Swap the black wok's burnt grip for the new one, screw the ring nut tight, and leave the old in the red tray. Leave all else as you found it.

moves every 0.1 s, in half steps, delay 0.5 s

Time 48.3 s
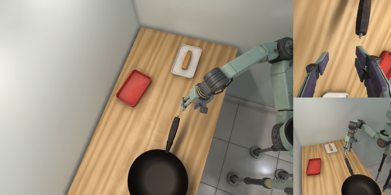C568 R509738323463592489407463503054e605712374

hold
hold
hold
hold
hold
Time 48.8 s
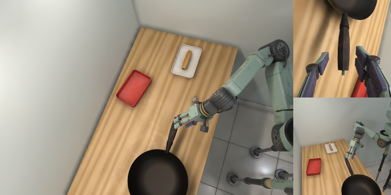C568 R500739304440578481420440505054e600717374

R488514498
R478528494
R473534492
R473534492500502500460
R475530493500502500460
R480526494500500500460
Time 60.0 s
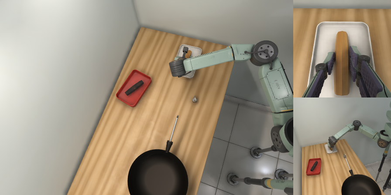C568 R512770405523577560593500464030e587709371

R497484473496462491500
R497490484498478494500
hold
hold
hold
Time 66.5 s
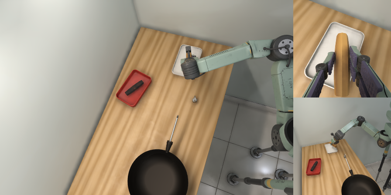C568 R515754395506578563600492501029e601699369

R494484472499460492500e524526509
R495484469500460491500
R494484470500460491500
R494486470500460491500
R494486472500460491500
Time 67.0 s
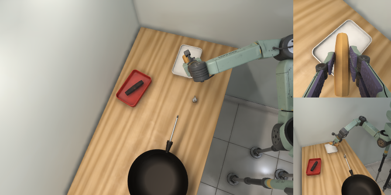C568 R513749387488580559590484540029e608701370

R494484470503458492500
R496486471503460492500
R496488471503460492500
R494488472504460494500
R494490470506460493500
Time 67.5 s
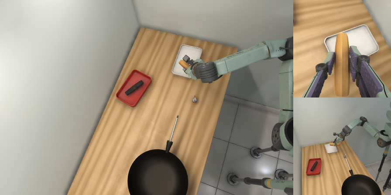C568 R512745379474581553569478569029e614704371

R495490469506460493500
R496490471506460493500
R494488472504460494500
R496490471506460493500
R496490471507460495500
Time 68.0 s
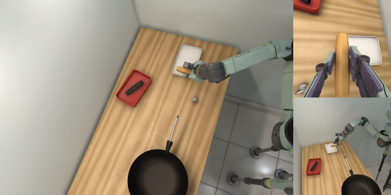C568 R510742372462581544539471588029e619705371

R495490469507460495500
R494492472507460495500
R494492472507460497500
R494492472507458497500e505512502
R496494471507458497500e507508501
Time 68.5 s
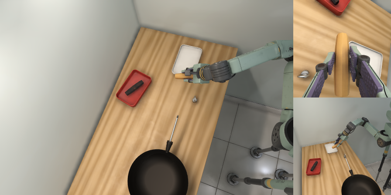C568 R509739364453582533504465593029e622708371

R496494471508460499500
R497494473509462500500
R495496474509460500500
R494496472506458499500
R494496472507458501500
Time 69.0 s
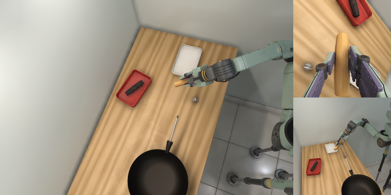C568 R508737357446582520469459586029e623711372

R497496473507460501500
R497496473509460500500
R497496473509460500500
R497498473508460503500
R497498473508460503500
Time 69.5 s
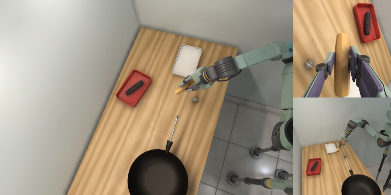C568 R507736349442581505441454566029e623716373

R496496471509460500500
R495498469509462500500
R493500468507468501500
R490506463505478502500
R488510462503488501500
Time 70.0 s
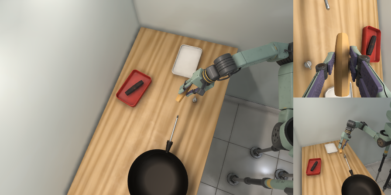C568 R506735342441580490423448538029e621722375

R491510474
R495504489
hold
hold
R499502494502500499500
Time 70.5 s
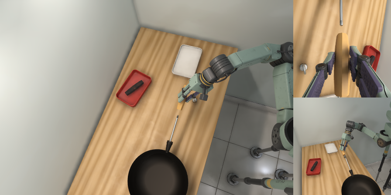C568 R504735334445581480417446512029e615725376

R499502487
R497504484
R496504486
R496504486
R494504487
R495504489
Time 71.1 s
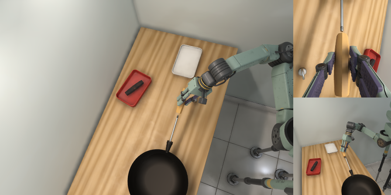C568 R503736331445581479417446511029e612725376

R497502493
hold
hold
hold
R490510472
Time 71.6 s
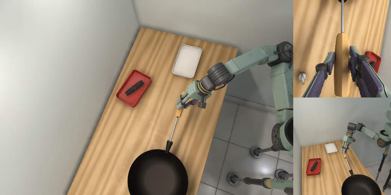C568 R502737328445581480416446511029e610724376

R478522444
R471530423502502499500
R471530423
R471530423
R472528431
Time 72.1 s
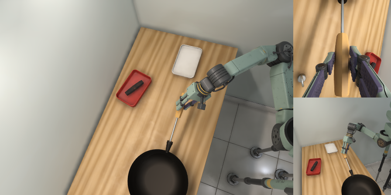C568 R502738326445581480416446511029e610724376

R477524442
R484516459
R492510477
R496504491500500500512
R499502498
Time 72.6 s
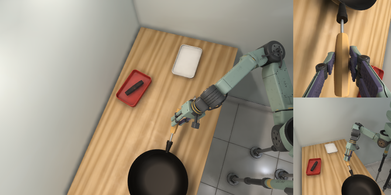C568 R494745307445581481416446511029e597719375

hold
hold
hold
hold
R518474507500500500510
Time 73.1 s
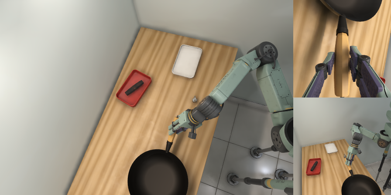C568 R491748300445582481416446511032e589717373

R537452519501500497500
R547450543504498489500
R550464565506498480500
R549480583509498474492e538490501
R549490592511498469500e530490500
R546502596512498467500
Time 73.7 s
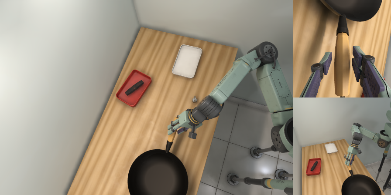C568 R493747300445581481416446511042e590716373

R545514594514498466500
R543530588514498466500
R541546585513498464500
R535562572512498467500
R530570559511498471500
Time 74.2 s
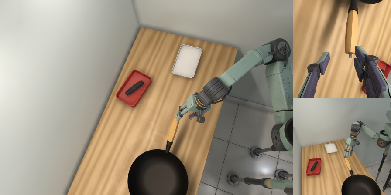C568 R505738317460590485408460507048e601713374

R522560541510500478500
R514544527509500485500
R508526514505500491500
hold
hold
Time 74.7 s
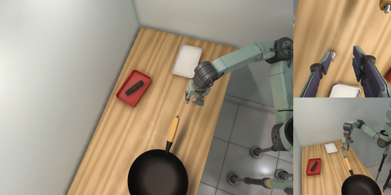C568 R516747339488599494401488502044e604711373

hold
R500518500
R500536500
R500546500500498500500
R498542501500498500460
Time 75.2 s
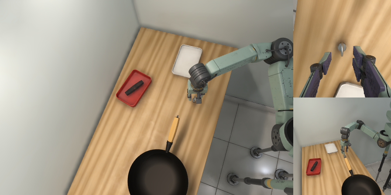C568 R519757345500600500400500502044e603713374

R500540500500500500460
R500532500500500500460
R500520500500500500463
hold
hold
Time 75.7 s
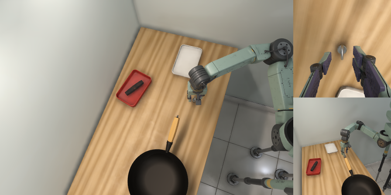C568 R519763345500600500400500501044e604715374

hold
hold
hold
R499464498498500501500
R497434497493502503500
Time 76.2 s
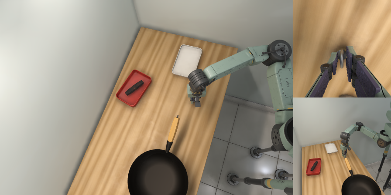C568 R519770345500600500400500501012e604719375

R491430493480506504500
R487452490469508505500
R482470488466508506500
R482476488464508507500
R481478486462510508500
